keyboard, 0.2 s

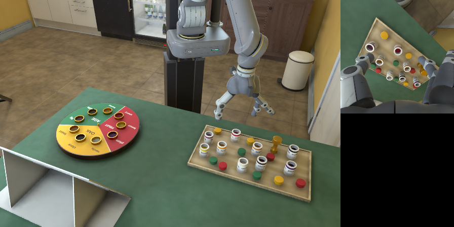R 253 632 829, 0 100 1, 98 0 19, 121, tips 0 -75 176, 30 124 158, 0 69 178, -30 124 158. Base. Camera 769, 0 60 80, 100 1 0

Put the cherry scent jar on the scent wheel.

> d4 f25 s5 x18 thumb 0 4 0 middle 0 -8 0
